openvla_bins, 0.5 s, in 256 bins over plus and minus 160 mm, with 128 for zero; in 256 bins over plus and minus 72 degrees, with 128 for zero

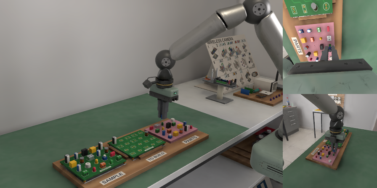R 84 84 1236, -3 95 32, -70 -25 67, 10. Camera 1397, 3 -95 -32

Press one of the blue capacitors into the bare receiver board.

69 143 72 128 128 128 1
